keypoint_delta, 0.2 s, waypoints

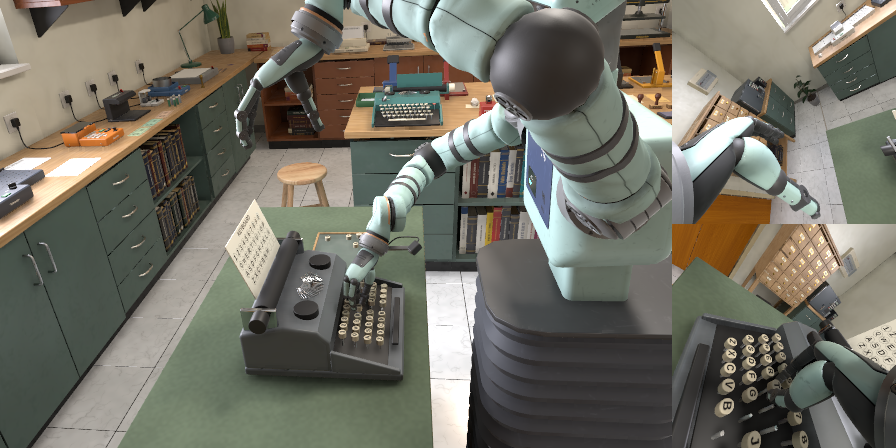R 2 661 908, -10 99 -10, -71 -14 -69, 4, tips 13 27 104, 13 50 105, 6 37 57. L -83 202 663, 0 100 0, 92 0 39, 81, tips 13 10 103, 18 -89 104, 3 -90 105. Base. Camera 746, -3 46 89, 100 7 0

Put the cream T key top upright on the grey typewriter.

R500504500497500496504502502t500504499i500496499m500500500 L500500500 B500500500
